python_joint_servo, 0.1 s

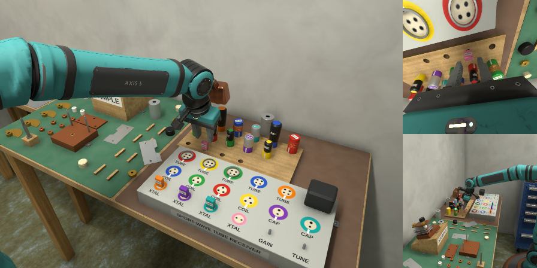R joints 0 -1 112 6 55 -20, 684 13 66, 25 8 -96, -30 95 0, 35. Camera 187 -498 598, 55 58 -59, 72 -69 -1
arm.servo_j([0.007, -0.016, 1.948, 0.097, 0.955, -0.357])
arm.gripper.move(0.035)

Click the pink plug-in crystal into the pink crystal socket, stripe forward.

arm.servo_j([0.007, -0.003, 1.977, 0.100, 0.913, -0.362])
